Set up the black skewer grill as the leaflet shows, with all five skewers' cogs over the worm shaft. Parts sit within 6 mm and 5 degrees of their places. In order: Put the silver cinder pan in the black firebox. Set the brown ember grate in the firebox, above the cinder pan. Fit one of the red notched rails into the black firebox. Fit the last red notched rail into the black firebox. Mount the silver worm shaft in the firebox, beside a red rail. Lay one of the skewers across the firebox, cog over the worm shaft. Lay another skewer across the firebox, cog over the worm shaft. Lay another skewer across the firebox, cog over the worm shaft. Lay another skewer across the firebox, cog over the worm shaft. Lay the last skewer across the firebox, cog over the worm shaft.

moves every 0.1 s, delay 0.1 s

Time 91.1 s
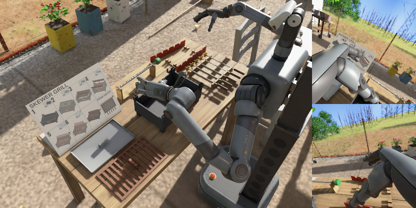C547 R565717613434563458437484576096t517487622i529606624m506607625r482607621e691722589 L491704473489547587599511507096t517513622i529394624m506393625r482393621e572738383

hold
B501500504
B503500516
B505500532
R498500499 L499501499 B507500548
L499501498 B509501559
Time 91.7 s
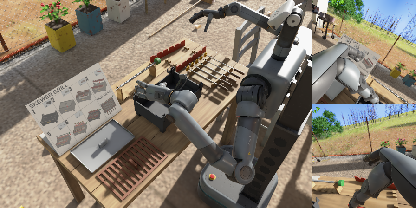C547 R555717609437563454432484572096t517487622i529606624m506607625r482607621e685722592 L491704465483548586599511513096t517513622i529394624m506393625r482393621e575738381

R498500499 L499500498 B511501566
B511501570
R499500500 L500500500 B511501571
B511501569
B511501562
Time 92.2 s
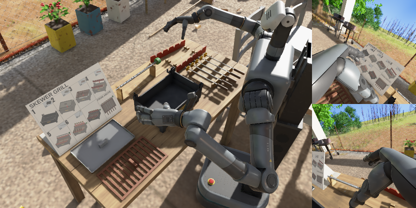C547 R517717587451563440416484552096t517487622i529606624m506607625r482607621e649722603 L493704431462548579592511538096t517513622i529394624m506393625r482393621e596738372

B509501552
R501500501 B507500540
B504500526
L501499501 B502500511
R502499502 L500499502
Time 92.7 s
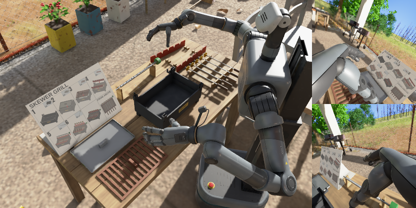C547 R498717568461563433409484538096t517487622i529606624m506607625r482607621e622722606 L498704410450548572585511552096t517513622i529394624m506393625r482393621e612738368

hold
hold
hold
R500500499
hold
hold
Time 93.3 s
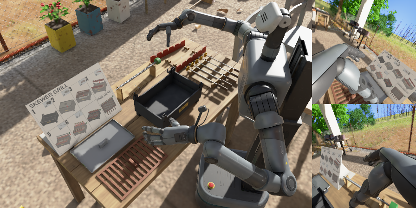C547 R498717569461563433409484538096t517487622i529606624m506607625r482607621e622722606 L498704411450548572585511552096t517513622i529394624m506393625r482393621e611738368

hold
Lr500501500
Lr502518501
Lr504547491
Lr505563462
Lr503547446
hold
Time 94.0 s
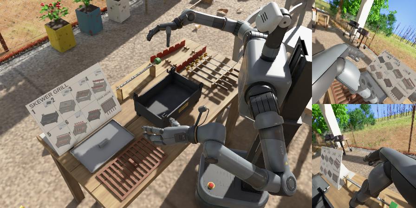C547 R498717569461563433409484538096t517487622i529606624m506607625r482607621e622722606 L498704411450548572585511552096t517513622i529394624m506393625r486440611e611738368

hold
hold
Lr500500498
L499499502501501500500
L498496506505502500500
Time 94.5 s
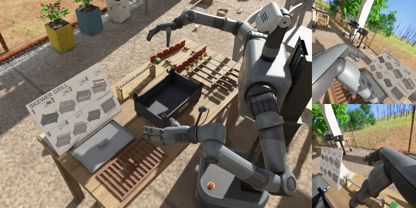C547 R498717569461563433409484538096t517487622i529606624m506607625r482607621e622722606 L498704411450547572585511552096t517513622i529394623m506393625r487460567e611738368

L495492511511504501500
L492487517517506501500e487505501
L490482521523508501500e483504501
L488477523529510500500e478506503
L485472524534511498500e473507504
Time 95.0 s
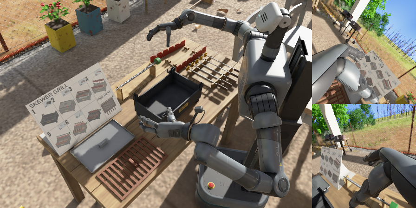C547 R498717569461563433409484538096t517487622i529606624m506607625r482607621e622722606 L495698419457527586589499545096t517513622i529394623m506393625r487460567e605740369

L482469523539512496500e469506506
L477467520543513493500e466506507
L472468516546514489500e462504509
L465471513548514484500e460502510
L457477511549515479500e458500512
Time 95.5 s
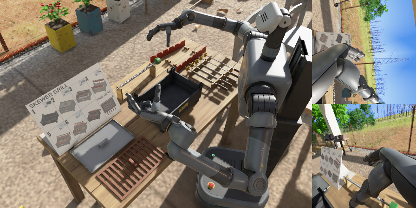C547 R498717569461563433409484538096t517487622i529606624m506607625r482607621e622722606 L483676431479453586593463502096t517513622i529394623m506393625r487460567e587743372

L449486511549515474500e457496514
L441497514547515469500e457492514
L436508518545514465500e457488515
L433519522542512462500e459484515
L434530526538510460500
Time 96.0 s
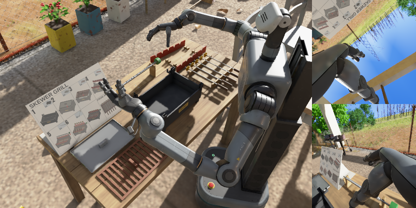C547 R498717569461563433409484538096t517487622i529606624m506607625r482607621e622722606 L451672437455416530557448436096t517513622i529394623m506393625r487460567e563740380

L437539527534507459500
L443545527530504459500
L451548524527501460500
L459549519523497462500e474472512
L466548512519494465500
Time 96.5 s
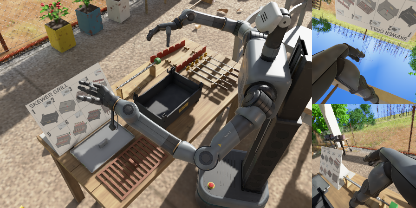C547 R498717569461563433409484538096t517487622i529606624m506607625r482607621e622722606 L417696450408462495518470406096t517513622i529394623m506393625r487460567e543729389

L474544507516492468500
L480537501514491472500e483472509
L485531496512490476500e486473507
L490525492510489480500e489477506
L493519492508491483500e492482506
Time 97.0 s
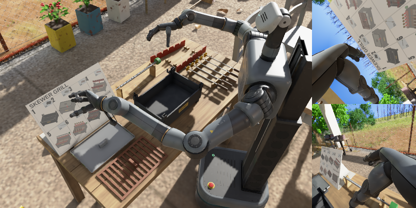C547 R498717569461563433409484538096t517487622i529606624m506607625r482607621e622722606 L404720450405517475523487404096t517513622i529394623m506393625r487460567e533716395

L495513493506492487500e495485505
L498509495504494492500e496489503
L499505496502496495500e499493501
Le499497501
hold
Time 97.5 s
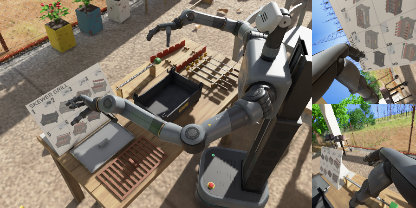C547 R498717569461563433409484538096t517487622i529606624m506607625r482607621e622722606 L403726446413536466533491406096t517513622i529394623m506393625r487460567e530709398

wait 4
L500499501
hold
hold
hold
Rt500504501i500496501m500496500r500496500 L504508500502499497500t500496501i500504501m500504500
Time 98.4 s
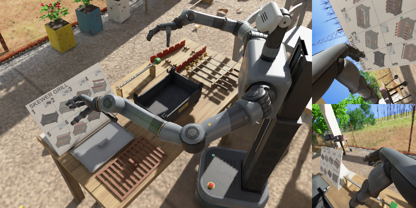C547 R498717569461563433409484538096t517487622i529606624m506607625r482607621e622722606 L403726446413536466533490406096t517513622i529394623m506393625r487460567e529708398

Rt500509502i499491501m500490500r501490500 L509517500505497494500t500490502i499509501m500510500
Rt500510501i499489501m500488500r501488500 L512523501507494491500t500487502i499511501m500512500
Rt500512501i499488500m500488500r501489500 L513526501509492488500t500488501i499512500m500512500
Rt500512500i499488500m500488500r501488500 L513526501510492487500t500492500i499512500m500512500
Rt500512500i499488500m500488500r501488500 L513525501510492487500i499512500m500512500
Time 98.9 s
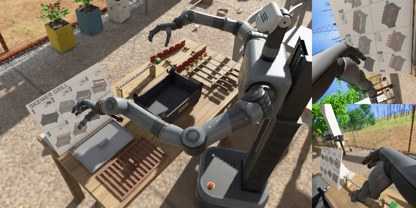C547 R498717569461563433409484538076t517500624i528592625m506593625r483593621e622722606 L408737447423553464540496409076t517500624i528408625m506407625r487460567e531712397

Rt500511500i499488500m500488500r501488500 L513523501510492487500i499512500m500512500
Rt500511500i499488500m500488500r501488500 L513522501511492486500t500498498i499512500m500512500
Rt500510500i499488500m500488500r501488500 L512522501511492486500t500492499i499512500m500512500
Rt500509500i499488500m500488500r501488500 L512521501510492487500t500489500i499511500m500512500
Rt500509500i499494500m500495500r500495500 L512521500510492487500t500488500i499506500m500505500
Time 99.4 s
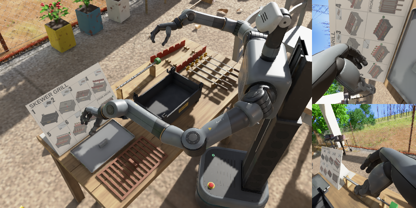C547 R498717569461563433409484538041t517516624i526573625m506575625r485574621e622722606 L416751447446577467554502416050t517492624i526427625m506425625r487460567e531715398

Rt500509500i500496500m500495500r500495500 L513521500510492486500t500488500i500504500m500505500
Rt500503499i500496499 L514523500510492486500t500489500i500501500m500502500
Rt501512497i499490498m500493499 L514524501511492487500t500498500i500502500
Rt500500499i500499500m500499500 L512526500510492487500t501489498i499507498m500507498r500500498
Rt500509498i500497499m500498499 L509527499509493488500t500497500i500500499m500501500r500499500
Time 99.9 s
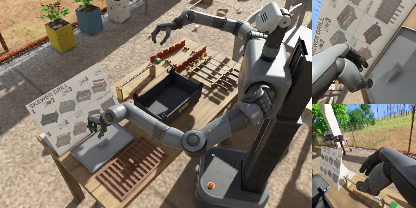C547 R498717569461563433409484538019t518528622i525563624m506566624r486568621e622722606 L424764448472593477567502426030t517479624i525432625m506432625r487460567e532718399

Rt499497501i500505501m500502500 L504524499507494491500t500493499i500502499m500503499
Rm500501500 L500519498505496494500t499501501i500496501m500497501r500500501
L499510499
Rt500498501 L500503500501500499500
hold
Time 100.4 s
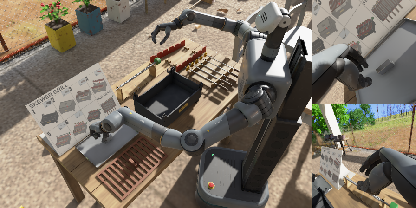C547 R498717569461563433409484538023t517527623i525567625m506567624r486568621e622722606 L426774448485598485573501431025t517475624i525433624m506433625r487460567e532721402

hold
L506495507
L512492515
L518492520499499500500
L521495523
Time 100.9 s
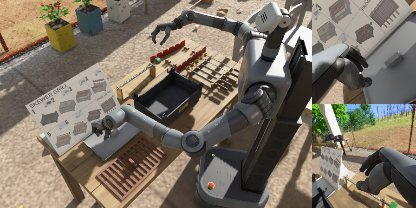C547 R498717569461563433409484538024t517527624i525567625m506567624r486568621e622722606 L430772452485598485573500431026t517475624i525432625m506432625r487460567e532721401

L516507519
L510520512500500500500e503508501
L504526505e503508502
L500524500e502508504
L500520498e502507504
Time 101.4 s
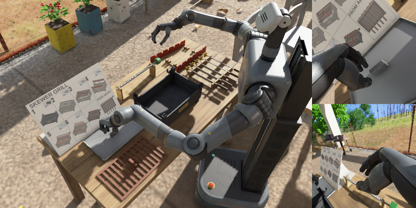C547 R498717569461563433409484538024t517527624i525567625m506567624r486568621e622722606 L436780459485598485573500432026t517475624i525432625m506432625r487460567e534725400

L499514499e502504503
L499508500
L500502500
hold
hold
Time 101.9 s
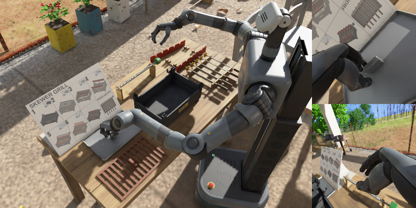C547 R498717569461563433409484538024t517527624i525567625m506567624r486568621e622722606 L435785459485598485573500432026t517475624i525432625m506432625r487460567e535727401

hold
hold
L501491501
L502481502
L503472504
L505470506
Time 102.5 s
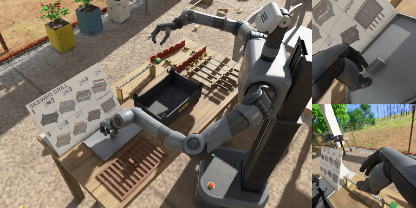C547 R498717569461563433409484538024t517527624i525567625m506567624r486568621e622722606 L436781459485598485573500432026t517475624i525432625m506432625r487460567e535726400

L509477511
L511489515
L509507512
L506522507
L502526502
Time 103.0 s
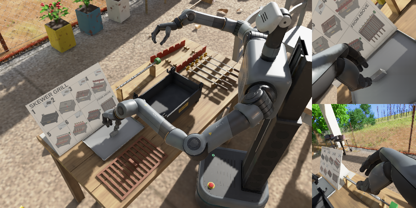C547 R498717569461563433409484538024t517527624i525567625m506567624r486568621e622722606 L440773465485598485573501432026t517475624i525432625m506432625r487460567e535725399

L499523499
L499518498
L500513499
L500507500
hold
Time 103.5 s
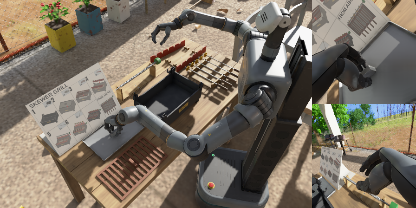C547 R498717569461563433409484538024t517527624i525567625m506567624r486568621e622722606 L440784465485598485573500432026t517475624i525432625m506432625r487460567e536729401

hold
hold
Lt500494500i500505500m500505500
hold
Lt500494500i500505500m500505500
Lt500495500i500505500m500505500
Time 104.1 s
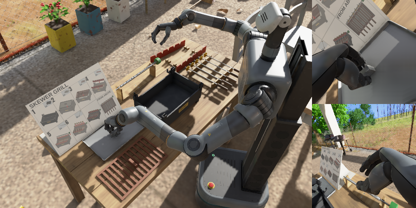C547 R498717569461563433409484538024t517527624i525567625m506567624r486568621e622722606 L440785465485598485573500432017t517470624i525436625m506437625r487460567e536729401

Lt500495500i500505500m500505500
Lt500495500i500505500m500505500
L500500499t501494498i500503499m500503498
Lt502481493i499509496m500509495r500500498
Lt504470486i499515494m500514492r500500497
Lt504467484i499517493m500517492
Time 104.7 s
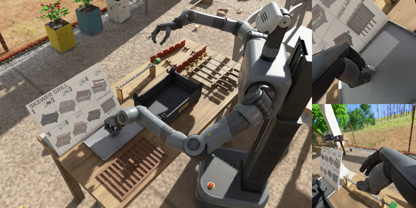C547 R498717569461563433409484538024t517527624i525567625m506567624r486568621e622722606 L440785465485598485573500432009t517466624i525440625m506440625r487460566e536729401

L500494500m500517492r500500497
L500484500i499517493r500500497
L499470501
L500458501r500500497
L502450502e494479492
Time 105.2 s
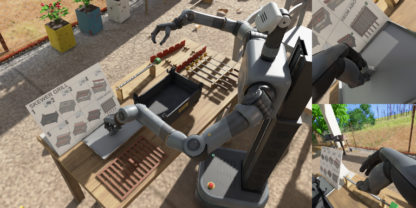C547 R498717569461563433409484538024t517527624i525567625m506567624r486568621e622722606 L440779465485598485573500432008t516464623i525440624m506440625r487460562e535727400

L503445502499500499500
L504443503499501498500m500517491r500499498
L507443505498501498500
L511444507498500498500
L514445509498500497500t505469485r500499498
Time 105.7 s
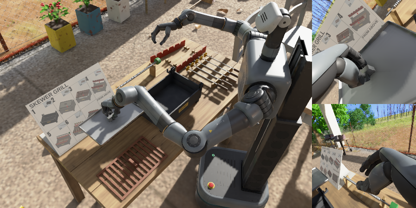C547 R498717569461563433409484538024t517527624i525567625m506567624r486568621e622722606 L442750466487598483573498431008t516464623i525440624m506440625r487459558e532715397

L518447511497501497500
L524450515497501497500
L529455519497500497500e494478506
L534461522497500497500
L539468524497500497500
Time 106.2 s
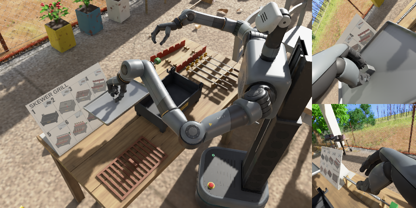C547 R498717569461563433409484538024t517527624i525567625m506567624r486568621e622722606 L453723473492597479572491431008t517464623i525440624m506440625r487458556e528704400

L542475527498501497500
L545484528497501497500
L547492529497500496500
L547499530497500496500
L546505530497500497500
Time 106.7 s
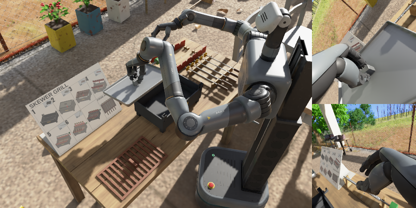C547 R498717569461563433409484538024t517527624i525567625m506567624r486568621e622722606 L477712487497596474571484432008t517464623i525440624m506440625r487458556e525699406

L546510529497501497500
L545516528498501497500e496503517
L543521526498500497500e497496512
L540526525498500497500e497497514
L536531522498500498500e498507516
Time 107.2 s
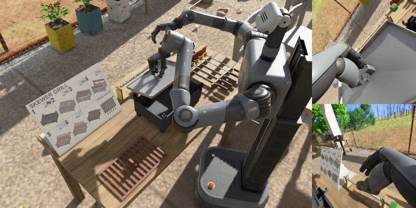C547 R498717569461563433409484538024t517527624i525567625m506567624r486568621e622722606 L501720502501595469570477432008t517464623i525440624m506440625r487458556e522699415

L530536519498500498500e499515516
L521534514498500498500e500515511
L512528507e501513505
L505517502e501507501
L502506500
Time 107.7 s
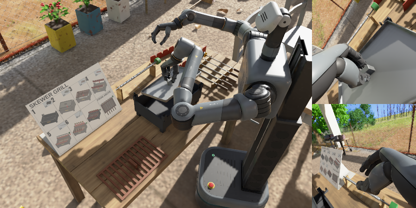C547 R498717569461563433409484538024t517527624i525567625m506567624r486568621e622722606 L515738511504594466569472433008t517464623i525440624m506440625r487458556e522705422

hold
hold
hold
L497506501500500498500
L494514502500501497500
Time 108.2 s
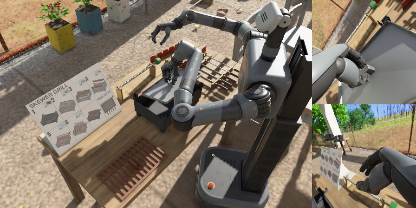C547 R498717569461563433409484538024t517527624i525567625m506567624r486568621e622722606 L516740511505594466569472433008t517464623i525440624m506440625r487458556e522706422

L494519503499501497500
L494520504499500497500
L494522505
L494523505501500501500
L496525503504500504500
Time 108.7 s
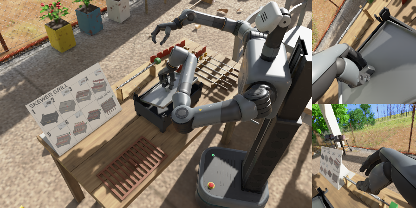C547 R498717569461563433409484538024t517527624i525567625m506567624r486568621e622722606 L512752513509593465567468433008t517464623i525440624m506440625r487458556e523711423

L500525500507500507500
L503525496509500510500
L504525495510500511500
L505524495510500511500
L505522496509500510500e509514483
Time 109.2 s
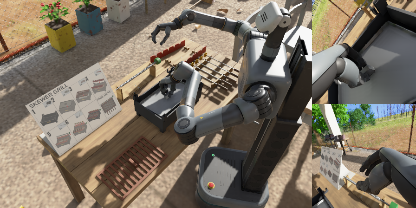C547 R498717569461563433409484538024t517527624i525567625m506567624r486568621e622722606 L512766513494598479570489429008t517464623i525440624m506440625r487458556e527719416

L503517497506500506500
L502512498503500503500
L501510500
L501508500
L500503500
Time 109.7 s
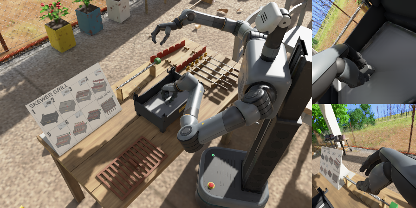C547 R498717569461563433409484538024t517527624i525567625m506567624r486568621e622722606 L513775513486598487570501429008t517464623i525440624m506440625r487458556e530725410

hold
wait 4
L501500499
hold
L500500499500500500500
hold
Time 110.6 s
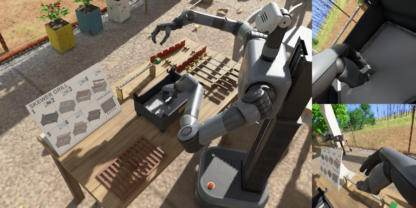C547 R498717569461563433409484538024t517527624i525567625m506567624r486568621e622722606 L513776512486598487570501429007t517464623i525440624m506440624r487458556e531726410

hold
L500501500t502484494i499509497m500509496
Lt501500500i500501500m500501500
L500501500500500500500t500501500i500499500m500499500
Lt500501500i500498500m500498500
Lt500501500i500497500m500497500
Lt500502500i500497500m500497500
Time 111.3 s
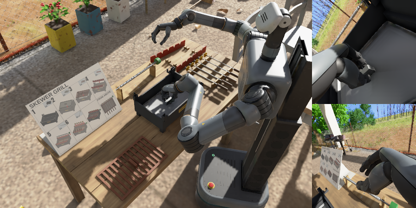C547 R498717569461563433409484538024t517527624i525567625m506567624r486568621e622722606 L513776512485598487570501429012t517467624i525438625m506439625r487458556e531726410

Lt500508500i501493500m500493500r500501504
Li500495500m500495500r500502506
Lt500505500r500501508
hold
L501494500r500500504
